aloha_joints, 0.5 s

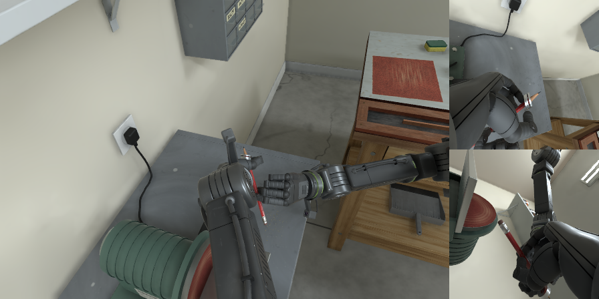R joints -14 40 -8 120 12 21 -29, 487 -207 203, 100 7 0, -6 75 65, 0, tips 15 29 90, 16 45 92, 5 38 54, -8 35 49, -18 34 44. L joints 89 -2 -93 68 109 -41 85, 496 -258 245, -51 -78 -37, -76 21 61, 9, tips 15 -24 90, 15 -54 92, 5 -37 62, -9 -34 54, -18 -32 48. Torso joints 806. Camera 431 153 719, 19 -66 -72, -98 -20 -8
[1.554, -0.032, -1.625, 1.185, 1.899, -0.714, 1.490, 0.11, 0.015, -0.024, 0.090, 0.015, -0.054, 0.092, 0.005, -0.037, 0.062, -0.009, -0.034, 0.054, -0.018, -0.032, 0.048, -0.236, 0.704, -0.147, 2.086, 0.204, 0.360, -0.505, 0.00, 0.015, 0.029, 0.090, 0.016, 0.045, 0.092, 0.005, 0.038, 0.054, -0.008, 0.035, 0.049, -0.018, 0.034, 0.044, 0.806]

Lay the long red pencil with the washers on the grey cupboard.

[1.535, 0.076, -1.636, 1.301, 1.875, -0.694, 1.494, 0.15, 0.014, -0.021, 0.090, 0.014, -0.058, 0.092, 0.005, -0.037, 0.061, -0.009, -0.034, 0.055, -0.018, -0.033, 0.050, -0.236, 0.703, -0.147, 2.086, 0.204, 0.361, -0.505, 0.00, 0.016, 0.034, 0.088, 0.017, 0.040, 0.089, 0.006, 0.038, 0.054, -0.008, 0.035, 0.048, -0.018, 0.034, 0.044, 0.806]
